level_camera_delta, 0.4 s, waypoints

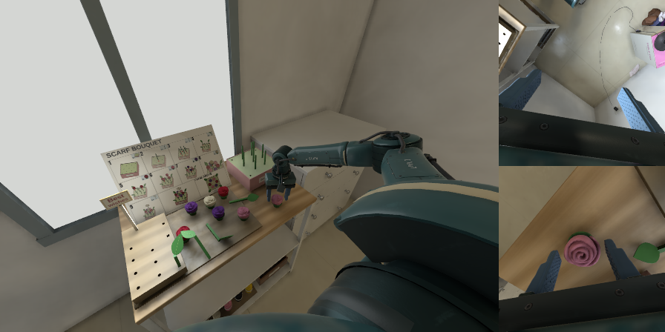R 118 548 506, 0 100 0, -100 0 -9, 63. L -413 237 -89, 1 100 0, -44 0 -90, 110. Base. Head -36 37. Camera 597, 0 60 80, 100 0 0

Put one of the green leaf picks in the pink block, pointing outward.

R475449504498524504460 L500500500
